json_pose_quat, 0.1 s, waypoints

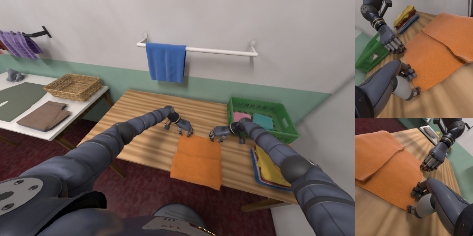R 595 -134 20, 0 3 -100, 0 100 3, 28, tips 15 25 124, 21 68 125, 4 69 125, -12 69 122, -28 71 109. L 591 81 18, 0 -3 -100, 0 100 -3, 28, tips 15 -25 124, 21 -69 125, 4 -69 126, -12 -69 122, -27 -70 109. Base. Head 14 48. Camera 127 19 714, 65 16 -74, 24 -97 0
{"right": {"position": [0.595, -0.134, 0.020], "rotation": [0.002, 0.000, -1.000, -0.017], "gripper": 0.028, "thumb": [0.015, 0.025, 0.124], "index": [0.021, 0.068, 0.125], "middle": [0.004, 0.069, 0.125], "ring": [-0.012, 0.069, 0.122], "little": [-0.028, 0.071, 0.109]}, "left": {"position": [0.591, 0.081, 0.018], "rotation": [0.001, -0.002, 1.000, -0.016], "gripper": 0.028, "thumb": [0.015, -0.025, 0.124], "index": [0.021, -0.069, 0.125], "middle": [0.004, -0.069, 0.126], "ring": [-0.012, -0.069, 0.122], "little": [-0.027, -0.070, 0.109]}, "base": [0.000, 0.000, 0.000], "head": [0.243, 0.839]}

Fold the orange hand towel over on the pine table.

{"right": {"position": [0.595, -0.134, 0.014], "gripper": 0.029, "thumb": [0.015, 0.024, 0.125], "index": [0.021, 0.069, 0.125], "middle": [0.004, 0.068, 0.125]}, "left": {"position": [0.591, 0.081, 0.014], "gripper": 0.030, "thumb": [0.015, -0.025, 0.125], "middle": [0.004, -0.068, 0.126], "ring": [-0.013, -0.069, 0.122], "little": [-0.027, -0.071, 0.109]}, "head": [0.240, 0.839]}
